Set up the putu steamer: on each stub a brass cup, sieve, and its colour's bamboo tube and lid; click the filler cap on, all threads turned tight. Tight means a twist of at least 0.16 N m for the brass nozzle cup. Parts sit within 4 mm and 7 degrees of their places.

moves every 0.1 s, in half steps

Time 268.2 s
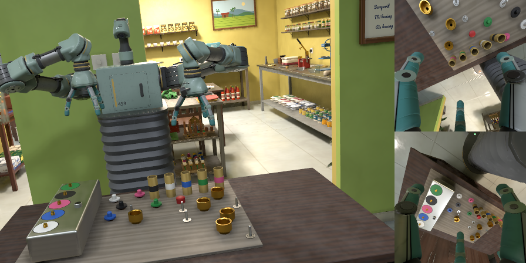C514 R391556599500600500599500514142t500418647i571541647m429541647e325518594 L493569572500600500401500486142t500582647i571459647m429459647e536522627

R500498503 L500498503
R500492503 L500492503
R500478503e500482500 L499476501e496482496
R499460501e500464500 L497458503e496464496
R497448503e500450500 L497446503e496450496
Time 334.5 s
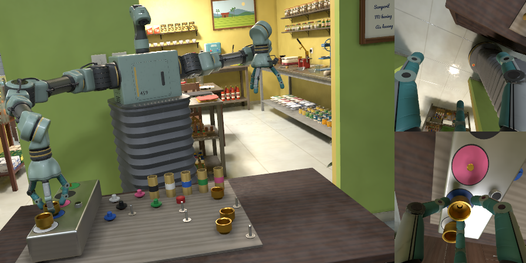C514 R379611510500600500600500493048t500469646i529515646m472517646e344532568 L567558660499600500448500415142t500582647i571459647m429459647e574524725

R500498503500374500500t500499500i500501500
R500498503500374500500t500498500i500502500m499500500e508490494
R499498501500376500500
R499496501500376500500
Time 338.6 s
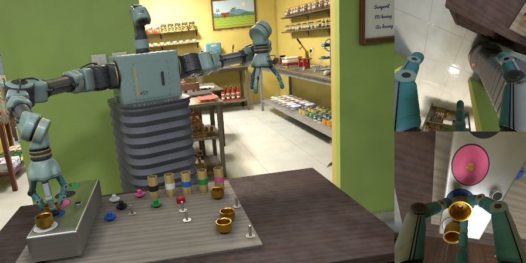C514 R379612510500600500598500482040t500473646i527507646m479522645e344531568 L567558660499600500448500415142t500582647i571459647m429459647e574524725

R501496501501546499500i478502492m511476491
Ri481505494m509474492
Ri482507495m507473492
Ri481508495m506471492
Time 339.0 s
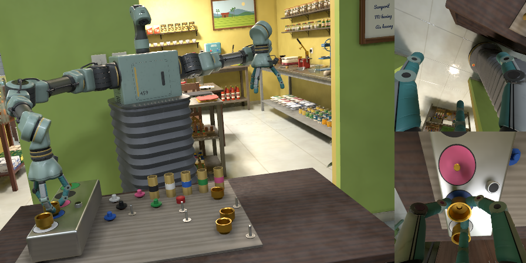C514 R379612510500600501590500456038t500473646i523507644m480523645e344532568 L567558660499600500448500415142t500582647i571459647m429459647e574524725

Rt500511496i487502497m507479495
R496496499497506500500t500504499i496501499m503494499
R496494499t500499500i501499500m500501500
R497478500499500499500t500498500i502500500m499501500
R500456500500488500500t500497500i502501500m497501500
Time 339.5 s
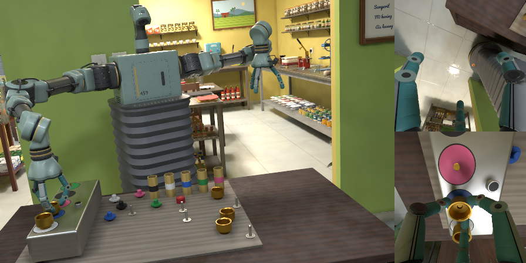C514 R379611510500600500589500454043t500471646i526508645m479524646e344532568 L567558660499600500448500415142t500582647i571459647m429459647e574524725

R507422504500464500500t500496500i502502500m496501500
R519402509500440500500t500488500i510510501m487502501
R545406522500420500500t500489500i510511501m487499501
R573430533500408500500t500492500i508510501m489498501
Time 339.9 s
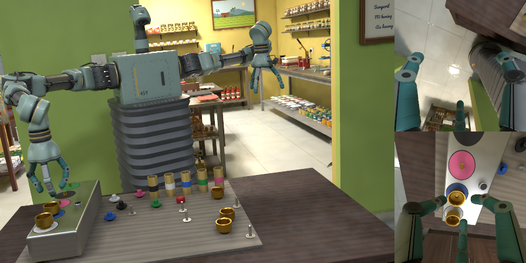C514 R381598511500600500597500477057t500463647i531513646m472525646e343525569 L567558660499600500448500415142t500582647i571459647m429459647e574524725

R601466545500402500500m494497500e537470480
R615498550500400500500i502503500
R624516552500400500500t500499500
R625524554500400500500
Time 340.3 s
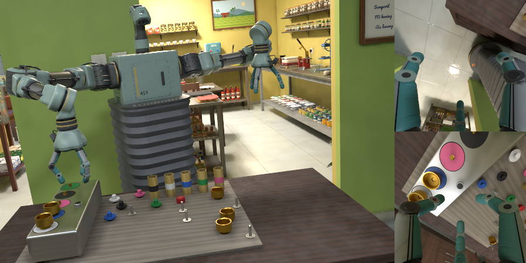C514 R402594519500600500590500543069t500458647i537521646m463522646e350521565 L567558660499600500448500415142t500582647i571459647m429459647e574524725

R624524555500400500500i500501500
R624526555500400500500
R622524554500400500500
R624524552501400499500
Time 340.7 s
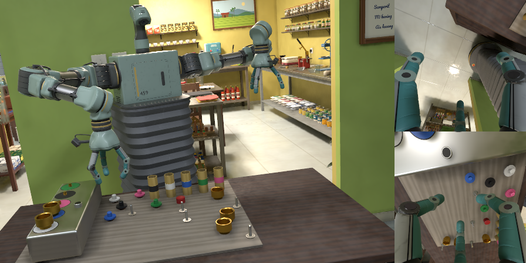C514 R424598528499600500549501587069t500457646i537521646m463522646e363521560 L567558660499600500448500415142t500582647i571459647m429459647e574524725

R622524554501400499500
R624526555501400499500
R622524554499400499500
R622524554499400499500
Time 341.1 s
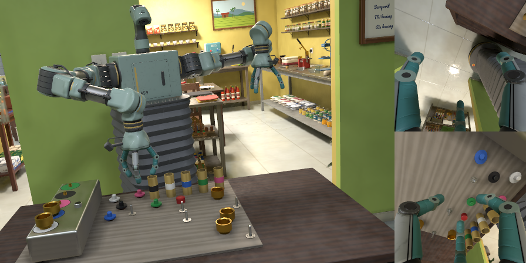C514 R446603538499600500489500599069t500457646i537521646m463522646e382523556 L568558660499600500448500415142t500582647i571459647m429459647e574524725

R622524554500400497500
R624524552501400499500
R622526554501400499500
R621524552499400499500
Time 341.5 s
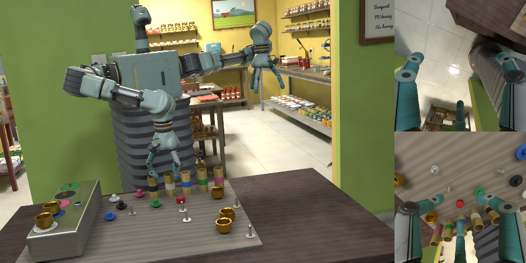C514 R466607546499600500439499579069t500457646i537521646m463522646e403525556 L568558660499600500448500415142t500582647i571459647m429459647e574524725

R621524552499400499500
R621524552499400499500
R621528552501400499500
R615532550501400499500
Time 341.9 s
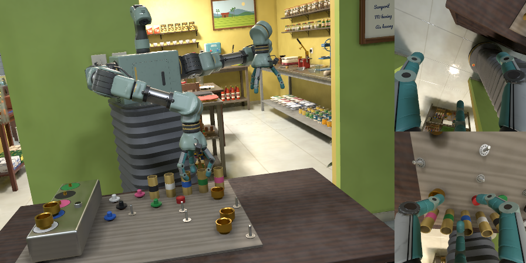C514 R491613556499600500403499522069t500457646i537521646m463522646e425529562 L568558660499600500448500415142t500582647i571459647m429459647e574524725

R595544542499400499500
R571552533499404499500
R539550520499420499500
R516540509500444497500
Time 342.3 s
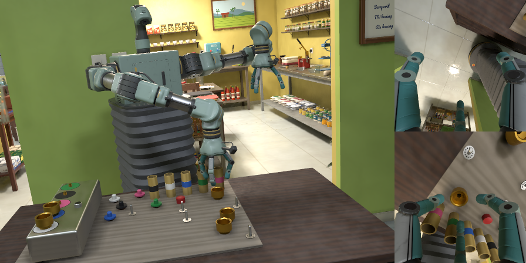C514 R506622562499600500406499465069t500457646i537521646m463522646e440536570 L568559660499600500448500415142t500582647i571459647m429459647e574524725

R502524504500470497500
hold
R497500500500496500500
hold
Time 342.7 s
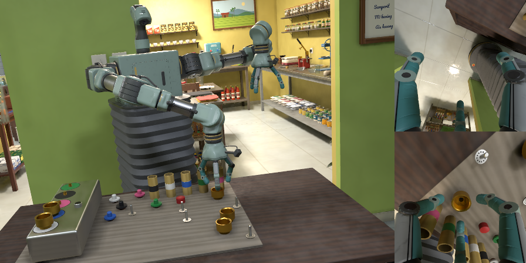C514 R506625562500600500412500453069t500457646i537521646m463522646e441538571 L567558660499600500448500415142t500582647i571459647m429459647e574524725

hold
hold
hold
hold
R494496500
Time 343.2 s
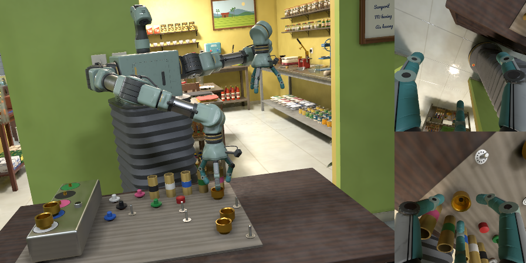C514 R506625562500600500412500453069t500457646i537521646m463522646e441538571 L568558660499600500448500415142t500582647i571459647m429459647e574524725

R493496502
hold
hold
hold
R496508502t500504500i497498500m503498500
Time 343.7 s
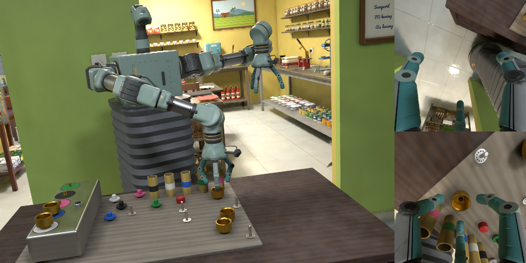C514 R506625562500600500412500453069t500457646i537521646m463522646e441538570 L568558660499600500448500415142t500582647i571459647m429459647e574524725

R496520502t500505500i496498500m504497500
R496530502t500505500i496498500
R496530502t500505500i496498500m504497500
R496524502t500505500i496498500m504497500
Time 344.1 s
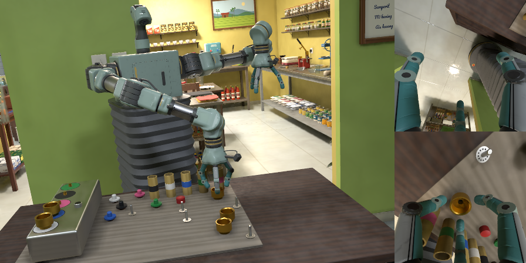C514 R506630562500600500412500453060t500463647i533519646m467519647e442541571 L568558660499600500448500415142t500582647i571459647m429459647e574524725

R496518502t500505500i496497500m504498500
Rt500505500i496497500m504498500
Rt500505500i496498500m504498500
Rt500505500i496498500m504498500
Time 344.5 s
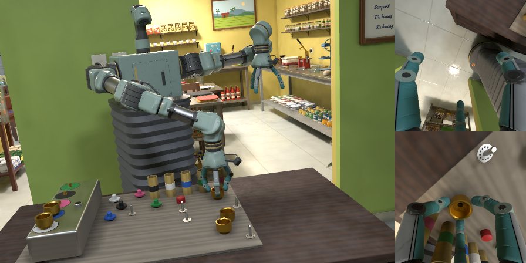C514 R505632562500600500412500453049t500468647i529517646m471517646e442543572 L568558660499600500448500415142t500582647i571459647m429459647e574524725

Rt500505500i496498500m504498500
Rt500502500i496498500m504498500
R496494502t500499500i496498500m500499500
R494480500500496500500t500506498i493496498m507496498
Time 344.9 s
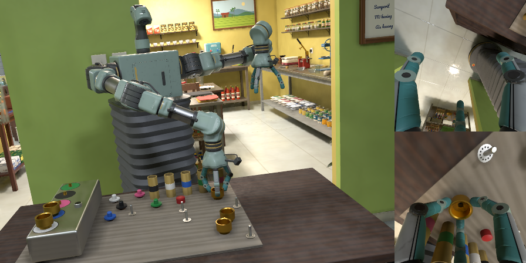C514 R506632562500600500412500453043t500471647i526515647m474515647e442543572 L568558660499600500448500415142t500582647i571459647m429459647e574524725

R484464499500490500500t500513495i486492494m515491494
R457446490499480499500t500519492i481488490m522488489
R426438483499474499500t500517493m521488490
R397440475500468500500
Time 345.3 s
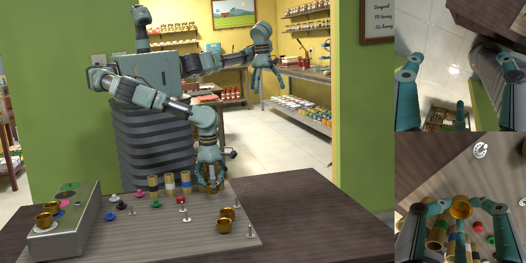C514 R502626561500600499416500446039t500473646i524514646m475514646e435536567 L568559660499600500448500415142t500582647i571459647m429459647e574524725

R382448472501468501500i481489491m519488491
R374458471501466501500
R373462472500466500500
R373466472500466500500
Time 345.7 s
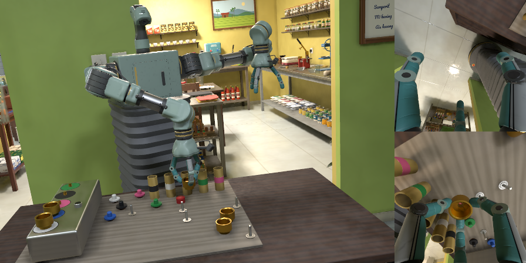C514 R479617555500600499430500428039t500473646i524514646m475514646e415526558 L567558660499600500448500415142t500582647i571459647m429459647e574524725

R372468471500466500500
R373470469501468501500
R373470469501468501500
R372470471501468501500
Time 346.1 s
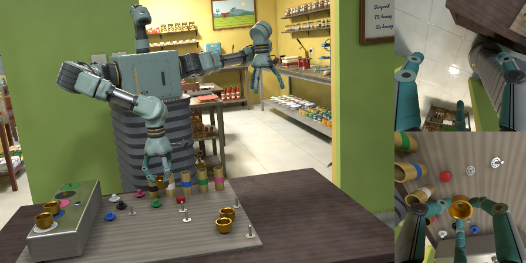C514 R456612550500600500446500416039t500473646i524514646m475514646e394520556 L568558660499600500448500415142t500582647i571459647m429459647e574524725

R372470471500466500500
R372470471500466500500
R373470469500466500500
R373470469501466501500e391492527
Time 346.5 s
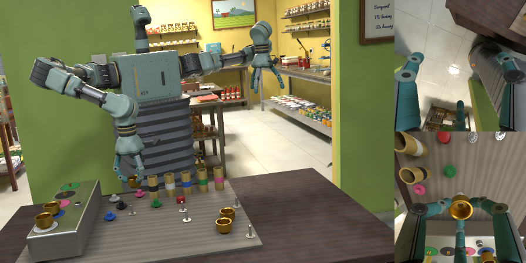C514 R434607544501600500465500406039t500473646i524514646m475514646e372515558 L567558660499600500448500415142t500582647i571459647m429459647e574524725

R373470469501466501500e388504532
R371470468500466500500e387510539
R372470471500466500500e393512545
R370472469499466501500e401516547
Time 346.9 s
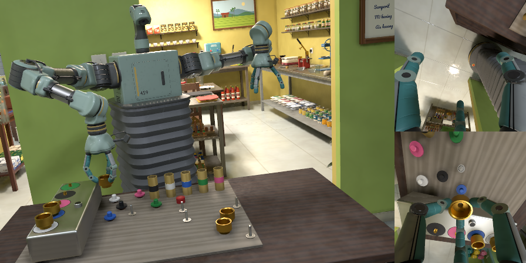C514 R411602538501600500485500401039t500473646i524514646m475514646e351516565 L567558660499600500448500415142t500582647i571459647m429459647e574524725

R373474469499466501500
R373478469499466501500
R377486470500466500500
R392500476500466500500
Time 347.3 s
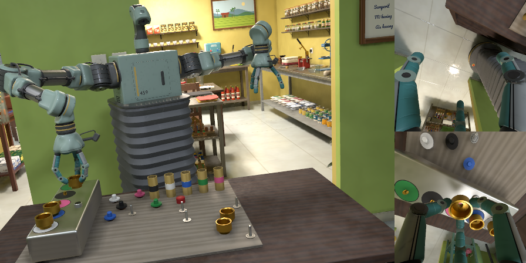C514 R389599532501600500506500400039t500473646i524514646m475514646e336518575 L567558660499600500448500415142t500582647i571459647m429459647e574524725

R412512481500468500500e464522527
R443522488499474501500e483522512
R470526494499482501500e497518500
R490518499e505508494
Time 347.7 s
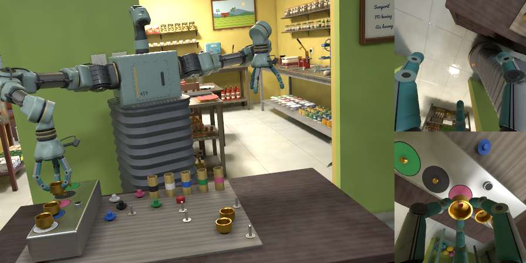C514 R377602530501600500521500402039t500473646i524514646m475514646e330522579 L567558660499600500448500415142t500582647i571459647m429459647e574525725

R499506501500496500500e504502496
Re504504496
hold
hold
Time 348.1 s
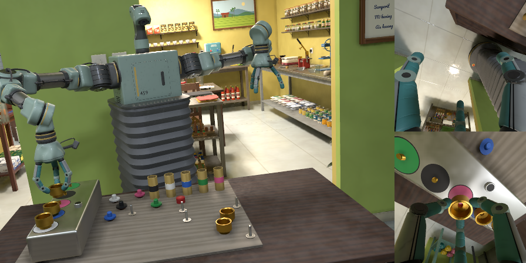C514 R377604529501600500524500403039t500473646i524514646m475514646e330522578 L567558660499600500448500415142t500582647i571459647m429459647e574524725

hold
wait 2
R501498501
R503498503
hold
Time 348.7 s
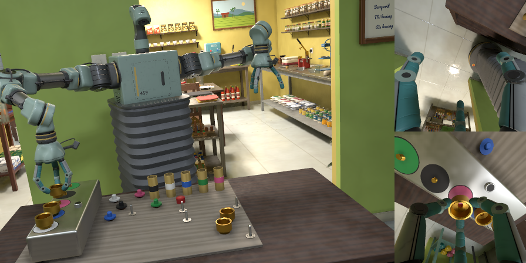C514 R377604529500600500524500403039t500473646i524514646m475514646e331522578 L567558660499600500448500415142t500582647i571459647m429459647e574524725

hold
hold
R499502501
R497510500
R497516500
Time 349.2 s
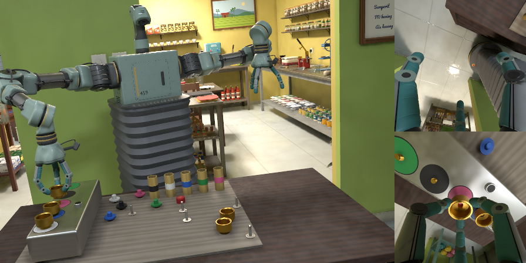C514 R377605529500600500524500403039t500473646i524514646m475514646e331523578 L567558660499600500448500415142t500582647i571459647m429459647e574524725

R497518500
R499516501
R499514501t500516494i481488490m519487490
R500510503
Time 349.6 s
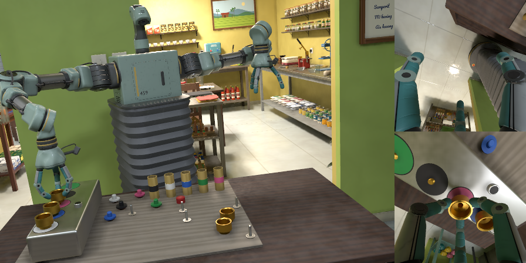C514 R377609529500600500524500403039t500473646i524514646m475514646e331524578 L567558660499600500448500415142t500582647i571459647m429459647e574524725

R500508503500506500500
R500504503500544500500
R499500501500586500500
R497498503500616500500
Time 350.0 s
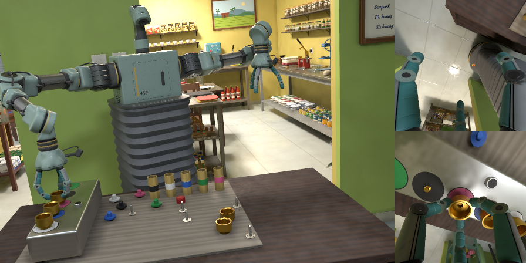C514 R377610529500600500492500400039t500473646i524514646m475514646e331525577 L567558660499600500448500415142t500582647i571459647m429459647e574524725

R497498503500626500500
R497498503500630500500
R499498504500630500500e501506499
R499498504500630500500
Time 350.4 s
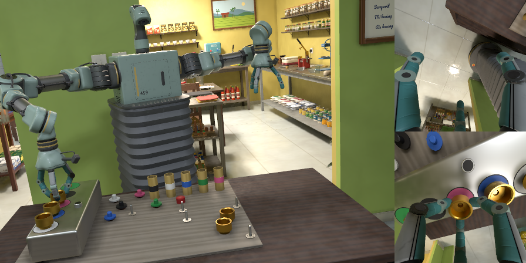C514 R377610529500600500424500435039t500473646i525513646m476514646e331526578 L567558660499600500448500415142t500582647i571459647m429459647e574524725

R499498504500630500500
R497498503500630500500
R499498504500630500500
R499498504500630500500e507504496
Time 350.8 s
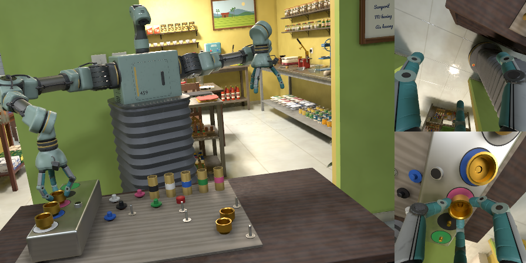C514 R377610529500600500400500499039t500473646i525513646m476514646e330528578 L567558660499600500448500415142t500582647i571459647m429459647e574524725

R499498504500630500500
R499498504500630500500
R499498504501630501500m517487491
R499498504501630501500
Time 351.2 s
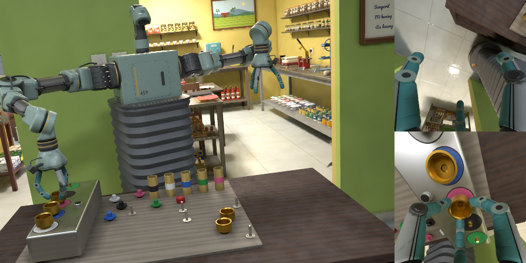C514 R377610529500600500436500577039t500472646i525513646m476514646e330529578 L567558660499600500448500415142t500582647i571459647m429459647e574524725

R499498504501630501500
R499498504500630500500
R499498504500630500500e504504496
R499498504500630500500
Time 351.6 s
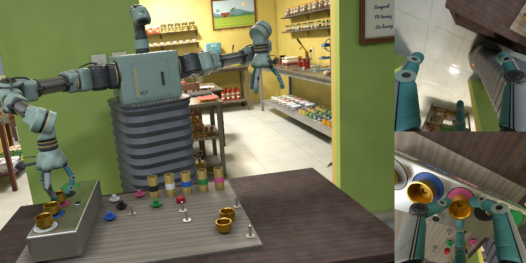C514 R377610529500600499510501599039t500472646i524513646m475513646e330530579 L567558660499600500448500415142t500582647i571459647m429459647e574524725

R499498504501630499500
R500498503501630499500
R500498503501630499500
R500498503501628501500
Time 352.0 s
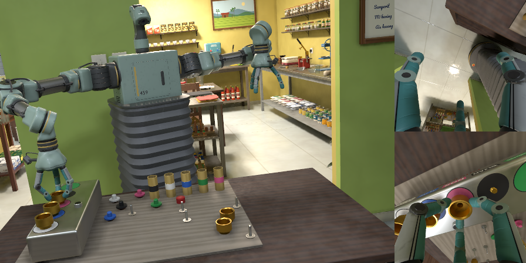C514 R377610529500600500578500563039t500472646i524513646m475513646e330532579 L567558660499600500448500415142t500582647i571459647m429459647e574524725

R500498503501628501500
R500498503500630500500e503504497
R500498503501630499500
R499498504500630497500
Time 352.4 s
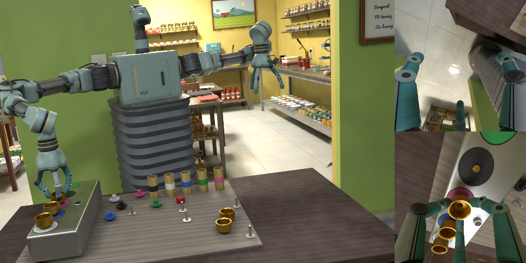C514 R377610529500600500599500489039t500473646i524513646m475513646e330533579 L567558660499600500448500415142t500582647i571459647m429459647e574524725

R499498504501630499500
R500498503500630500500
R499498501500622500500
R499498501500586500500
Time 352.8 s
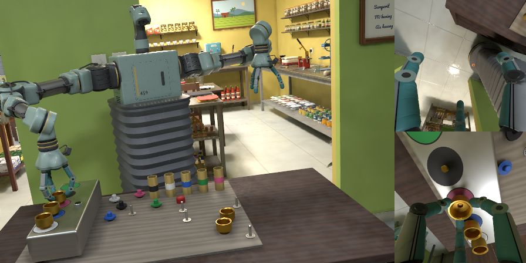C514 R377610529500600500564500423039t500473646i524514646m475514646e330534579 L567558660499600500448500415142t500582647i571459647m429459647e574524725

hold
hold
R499498501499502499500
hold
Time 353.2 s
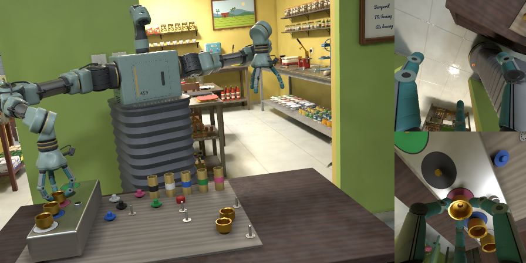C514 R377610529500600500555500417039t500473646i524514646m475514646e330535579 L567558660499600500448500415142t500582647i571459647m429459647e574524725

hold
R499498501500498500500t500512496i486491494m514490494
R499498501500488500500t500504499i495497499m505497499
R499498501500450500500t500499500i501500500m499500500e504492496
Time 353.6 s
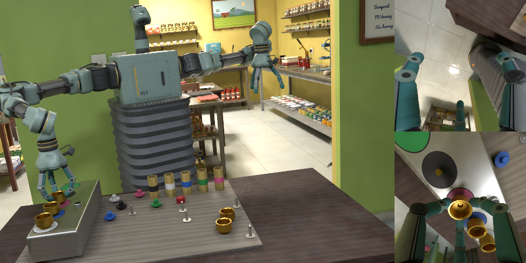C514 R377610529500600501559500419041t500472647i525514646m474514646e330535579 L567558660499600500448500415142t500582647i571459647m429459647e574524725

R499498501499410499500t500498500i502501500m498501500
R499500501499382499500t500497500i503501500m498502500
R499500504500374500500t500497500m498502500
R500498503500372500500i502501500
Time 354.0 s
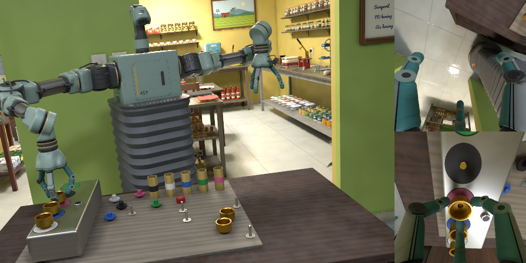C514 R377610529500600500597500475048t500468647i527516646m472516646e329533579 L567558660499600500448500415142t500582647i571459647m429459647e574524725

R500496503500372500500t500498500
R499496501500370500500e505490494
R499498501500370500500t500499500
R499498501500370500500t500499500i501501500m499501500
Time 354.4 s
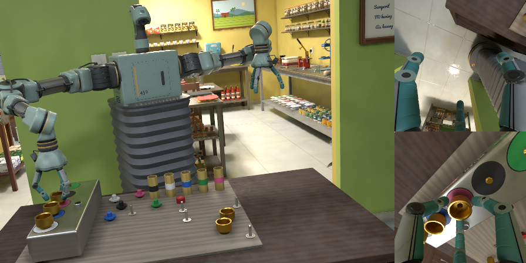C514 R377610529500600501586500551050t500467647i528516646m471516646e330532579 L567558660499600500448500415142t500582647i571459647m429459647e574524725

R500498503500370500500
R501496501499370499500
R500496503499372499500e504488496 Le501500496
R499498501500372500500
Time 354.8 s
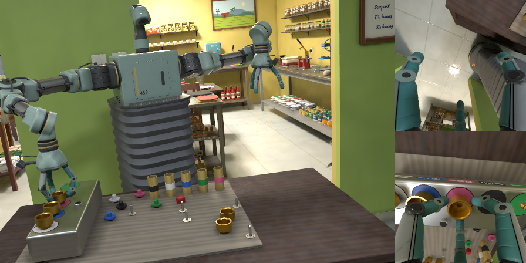C514 R377610529500600500524500597052t500466647i529517646m470517646e330531578 L567558660499600500448500415142t500582647i571459647m429459647e574524725

R499498501500372500500
R499498501500370500500
R499498501499370499500
R500496503499370499500
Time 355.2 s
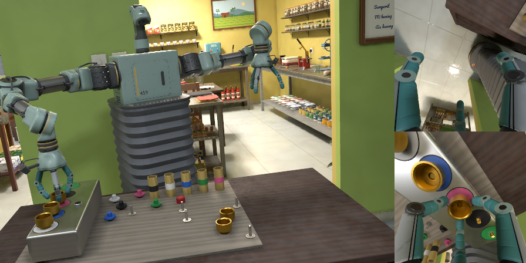C514 R377610529500600500448500585052t500466647i529517646m470517646e330529578 L567558660499600500448500415142t500582647i571459647m429459647e574524725

R500496503500370500500
R500498503500372500500e505488494 Le500498494
R499498501500372500500
R499498501499372499500
